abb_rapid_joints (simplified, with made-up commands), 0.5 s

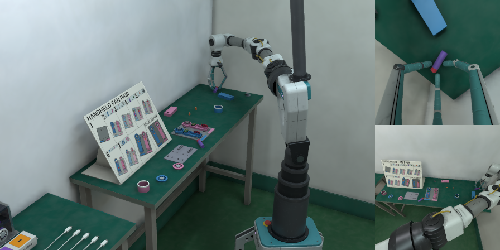R joints 66 92 -73 33 -77 83 136, 286 -883 18, 0 0 -100, 96 -28 0, 35, tips 0 -24 200, 21 12 199, -21 12 200. Torso joints 243. Base. Camera 551 1823 1097, -3 -90 -44, -100 3 0
MoveAbsJ [66.2,92.5,-72.5,32.9,-77.4,83.3,136.4], v10, fine, tool0;
g_MoveTo 35.3;
Set_thumb [0.0,-24.2,199.6];
Set_index [20.9,11.9,199.3];
Set_middle [-20.6,12.2,199.5];
Set_torso [242.5];
Set_base [0.0,0.0,0.0];

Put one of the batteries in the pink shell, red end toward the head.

MoveAbsJ [65.8,92.5,-73.0,33.1,-76.6,82.7,136.5], v10, fine, tool0;
g_MoveTo 27.1;
Set_thumb [0.0,-19.2,199.6];
Set_index [17.0,9.9,199.3];
Set_middle [-16.6,9.2,199.5];
Set_base [-0.1,0.0,0.0];
